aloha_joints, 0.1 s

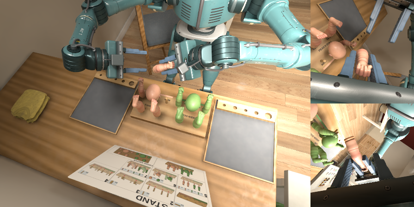R joints 98 36 -85 61 -23 103 -39, 476 -134 330, -51 74 -43, -76 -16 63, 46. L joints 94 27 -74 89 121 -62 14, 467 -59 313, -6 -79 -61, -71 -40 59, 28. Torso joints 326. Base. Camera 803 59 755, -39 -21 -90, -32 95 -8
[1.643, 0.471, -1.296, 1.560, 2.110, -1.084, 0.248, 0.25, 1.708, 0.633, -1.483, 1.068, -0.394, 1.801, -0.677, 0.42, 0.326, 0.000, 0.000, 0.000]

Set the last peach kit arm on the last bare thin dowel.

[1.720, 0.488, -1.399, 1.662, 1.974, -1.007, 0.472, 0.00, 1.706, 0.633, -1.483, 1.071, -0.395, 1.799, -0.678, 0.42, 0.327, 0.000, 0.000, 0.000]
